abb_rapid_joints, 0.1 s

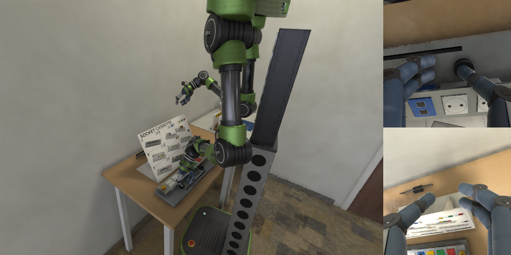R joints 15 -17 133 47 -81 96, 459 -221 1144, 50 0 -87, -35 -91 -20, 32, tips 0 -25 146, 12 24 146, -12 24 147. L joints -48 -29 97 -36 -87 -59, 210 169 843, -1 -1 -100, 42 91 -1, 31, tips 0 23 144, 12 -25 147, -12 -25 146. Torso joints 834. Base. Camera -80 851 1568, 34 -82 -46, -91 -41 6
T_ROB_R: MoveAbsJ [14.7,-16.9,133.0,46.8,-80.8,96.2], vmax, fine, tool0;
T_ROB_R: g_MoveTo 31.9;
T_ROB_R: Set_thumb [0.0,-25.3,145.8];
T_ROB_R: Set_index [11.5,23.8,146.2];
T_ROB_R: Set_middle [-11.5,23.6,146.8];
T_ROB_L: MoveAbsJ [-47.8,-29.2,97.1,-35.7,-86.6,-58.8], vmax, fine, tool0;
T_ROB_L: g_MoveTo 30.8;
T_ROB_L: Set_thumb [0.0,22.9,144.4];
T_ROB_L: Set_index [11.5,-25.1,147.1];
T_ROB_L: Set_middle [-11.5,-24.9,146.4];
Set_torso [834.4];
Set_base [0.0,0.0,0.0];

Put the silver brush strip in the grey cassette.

T_ROB_R: MoveAbsJ [14.5,-16.7,133.0,46.7,-80.9,96.4], vmax, fine, tool0;
T_ROB_R: g_MoveTo 31.5;
T_ROB_R: Set_thumb [0.0,-25.2,145.9];
T_ROB_R: Set_index [11.5,23.6,146.2];
T_ROB_R: Set_middle [-11.5,24.1,146.8];
T_ROB_L: MoveAbsJ [-47.1,-28.6,94.9,-35.4,-84.5,-58.5], vmax, fine, tool0;
T_ROB_L: g_MoveTo 35.1;
T_ROB_L: Set_thumb [0.0,27.4,146.3];
T_ROB_L: Set_index [11.5,-24.3,147.0];
T_ROB_L: Set_middle [-11.5,-24.5,146.3];
Set_base [0.0,0.2,0.0];
